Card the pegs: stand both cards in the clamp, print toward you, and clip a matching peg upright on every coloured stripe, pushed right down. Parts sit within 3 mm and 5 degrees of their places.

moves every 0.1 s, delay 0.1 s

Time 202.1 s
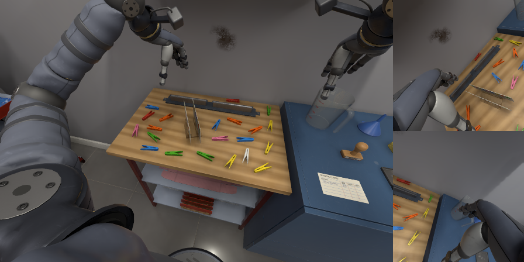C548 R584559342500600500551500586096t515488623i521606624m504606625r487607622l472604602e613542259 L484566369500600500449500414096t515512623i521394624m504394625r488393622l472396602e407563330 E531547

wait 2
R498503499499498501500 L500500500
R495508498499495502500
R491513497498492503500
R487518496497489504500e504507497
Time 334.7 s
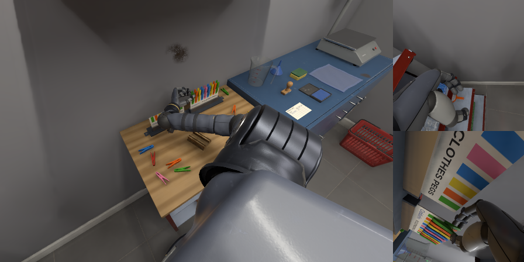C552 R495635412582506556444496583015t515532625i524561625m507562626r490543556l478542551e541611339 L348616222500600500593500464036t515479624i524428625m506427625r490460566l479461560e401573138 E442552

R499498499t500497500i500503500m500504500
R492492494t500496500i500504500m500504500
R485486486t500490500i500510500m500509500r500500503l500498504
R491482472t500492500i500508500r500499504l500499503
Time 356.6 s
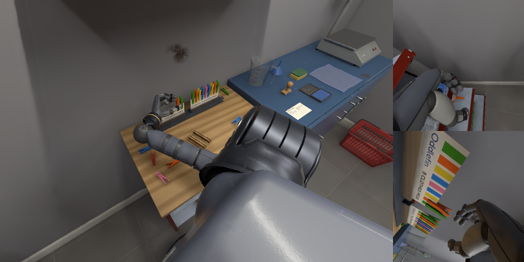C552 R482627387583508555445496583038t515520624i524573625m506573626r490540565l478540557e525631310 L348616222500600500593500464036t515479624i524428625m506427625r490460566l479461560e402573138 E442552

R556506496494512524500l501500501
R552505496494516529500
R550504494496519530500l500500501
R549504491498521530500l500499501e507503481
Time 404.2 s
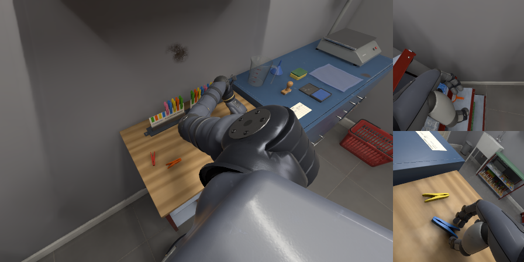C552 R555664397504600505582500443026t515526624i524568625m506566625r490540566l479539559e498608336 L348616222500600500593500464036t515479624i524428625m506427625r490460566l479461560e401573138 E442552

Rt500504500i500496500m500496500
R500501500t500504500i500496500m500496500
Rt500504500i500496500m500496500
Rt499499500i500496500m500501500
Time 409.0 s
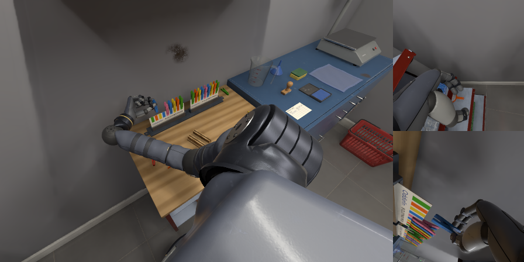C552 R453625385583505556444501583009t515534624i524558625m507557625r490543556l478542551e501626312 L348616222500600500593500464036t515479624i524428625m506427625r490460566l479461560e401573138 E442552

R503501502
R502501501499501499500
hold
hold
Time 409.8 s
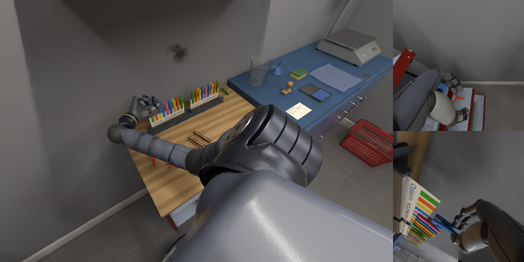C552 R458628388583505555445505583008t515534624i524558625m506557625r490543556l478542551e504626313 L348616222500600500593500464036t515479624i524428625m506427625r490460566l479461560e402573138 E442552

R503512502
R501511500
R500509499
R500506499
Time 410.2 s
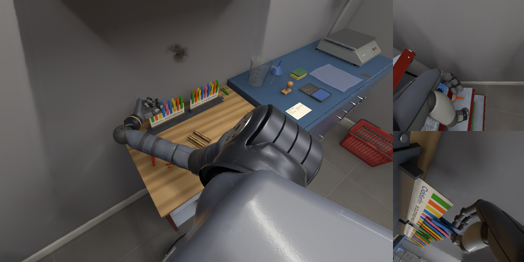C552 R459632389583505555445505583008t515534624i524558625m506557625r490543556l478542551e506627313 L348616222500600500593500464036t515479624i524428625m506427625r490460566l479461560e402573138 E442552

R500503500
hold
hold
hold
hold
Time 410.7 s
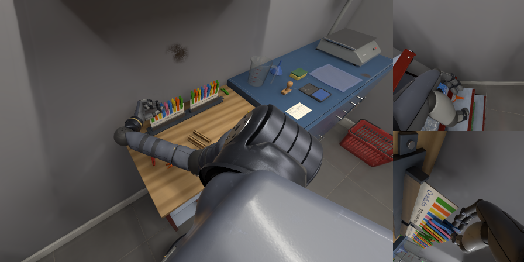C552 R459634389583505555444505583008t515534624i524558625m506557625r490543556l478542551e506627313 L348616222500600500593500464036t515479624i524428625m506427625r490460566l479461560e401573138 E442552

hold
R500499500
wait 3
Rt502516495i498491497m500493497
R500499500t501513496i499493497m500494497
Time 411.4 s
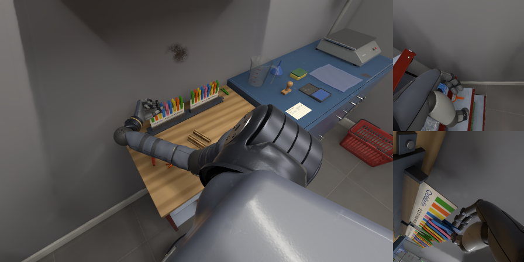C552 R459634389583505555445505583008t515534624i524558625m506557625r490543556l478542551e506627313 L348616222500600500593500464036t515479624i524428625m506427625r490460566l479461560e401573138 E442552

R500501500t501510497i499494498m500495498
R500503500t501510497i499495498m500496498
R500504500t501510497
R500504500t500510497i499496498
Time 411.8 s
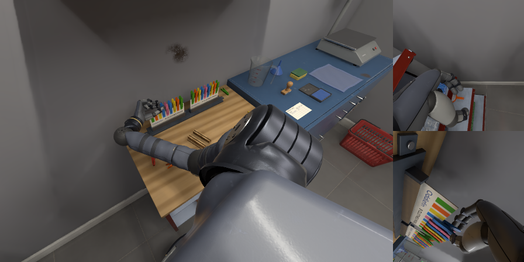C552 R459634389583505555445505583013t515531625i524559625m506559625r490543556l478542551e506627313 L348616222500600500593500464036t515479624i524428625m506427625r490460566l479461560e401573138 E442552

Ri499496499m500495498
hold
Rt500509498
hold
R501500500t500507499i500497499m499497499
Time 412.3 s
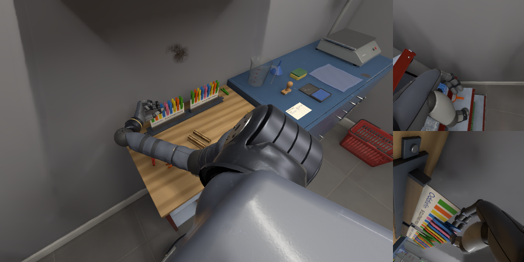C552 R459635389583505555444505583014t515531625i523559625m507559625r490543556l478542551e505627313 L348616222500600500593500464036t515479624i524428625m506427625r490460566l479461560e401573138 E442552

Rt500503500i500499500m500499500
R501499500t500499500i500501500m500501500
Rt500498499i500502500m500502500
R499498499t500497499i500504499m500503499
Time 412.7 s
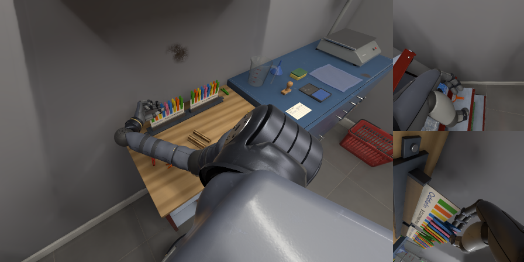C552 R459635389583505555444505583016t516529625i523560625m507560626r490543556l478542551e506627313 L348616222500600500593500464036t515479624i524428625m506427625r490460566l479461560e401573138 E442552

R491493494t500496500i500505500m500504500
R486486487t500491500i500511500m500511500r500498504l500499504
R496479478t500493500l500499503
R514475472m500507500r500498507l501498506
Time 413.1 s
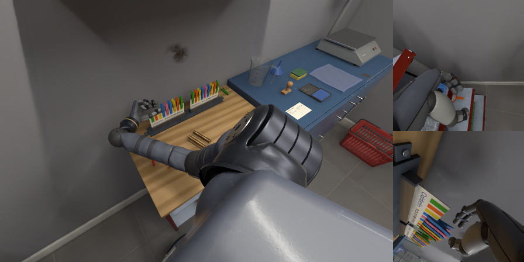C552 R456631385583505555444505583031t515523625i523569625m506568625r490542558l478541553e503627312 L348616222500600500593500464036t515479624i524428625m506427625r490460566l479461560e402573138 E442552

R537479478501505505500t500499500l500500503
R554485488502510510500r500500504l500500503
R562493498504514514500r500500502l500500502
R563498505505518516500r500500502e525507487
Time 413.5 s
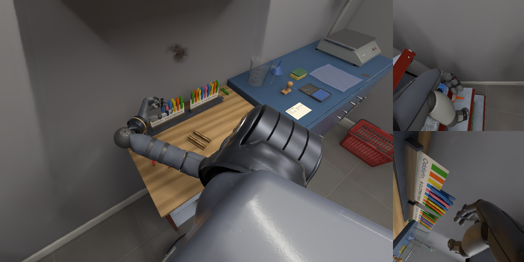C552 R473623377587513548452498588037t515520625i523573625m506573625r490541564l478540557e514631308 L348616222500600500593500464036t515479624i524428625m506427625r490460566l479461560e401573138 E442552

R563500508505520517500r500500502e520506486
R562501509506520518500l500500501
R562501510508520519500
R563502512508521520500
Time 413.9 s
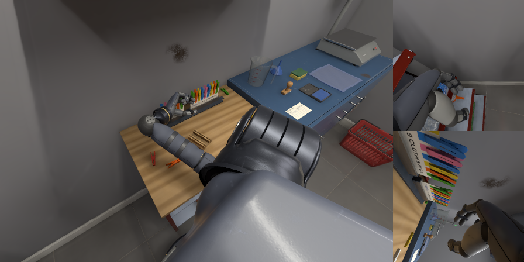C552 R501624379591534524482481596037t515520625i523573625m506573625r490540566l478540559e525633303 L348616222500600500593500464036t515479624i524428625m506427625r490460566l479461560e402573138 E442552

R562502513508522520500l501499501
R561501513508523519500
R560501514509523520500e496500500
R559501515509523520500e490499504
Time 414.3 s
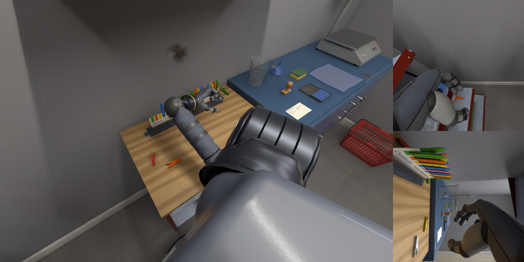C552 R528626383581559501521470593037t515520625i523573625m506573625r490540566l479539560e530633303 L348616222500600500593500464036t515479624i524428625m506427625r490460566l479461560e401573138 E442552

R556504516509524521500
R554506517510525522500
R550510519510525522500
R545513522510525523500
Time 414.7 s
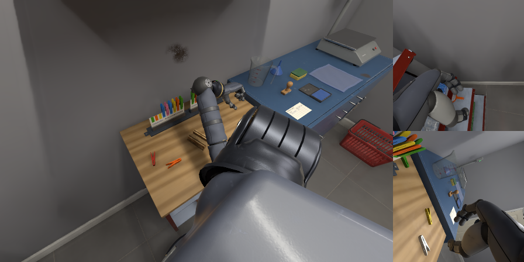C552 R551628389554583485562472573037t515521625i523573625m506573625r490540566l479539560e526632307 L348616222500600500593500464036t515479624i524428625m506427625r490460566l479461560e401573138 E442552

R541518524511525523500
R537524526511525523500
R534533528511524521500
R531539527511521518500
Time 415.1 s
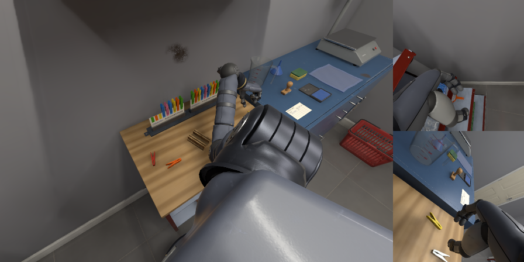C552 R567638400517598486591490540037t515521625i523573625m506573625r490540566l479539560e523626322 L348616222500600500593500464036t515479624i524428625m506427625r490460566l479461560e402573138 E442552

R527543519508513511500
R522541511
R513533504501501501500
R505523501
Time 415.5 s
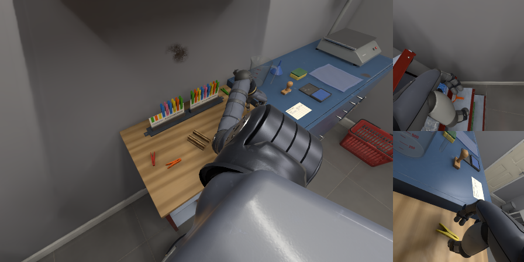C552 R577655407502600493597500525037t515521625i523573625m506573625r490540566l479539560e526621328 L348616222500600500593500464036t515479624i524428625m506427625r490460566l479461560e401573138 E442552

R501512500
hold
hold
hold
R500507500t500506500i500496501m500495500
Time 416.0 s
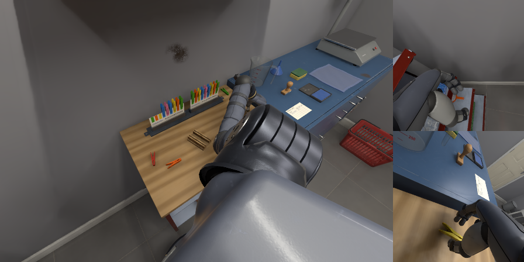C552 R578660407502600493597500524037t515521625i523573625m506573625r490540566l479539560e527622328 L348616222500600500593500464036t515479624i524428625m506427625r490460566l479461560e401573138 E442552

R499513500
R499512500i500496500m500495500
R500508500t500505500i500493500m500495500
R500504500t499504500m500495500
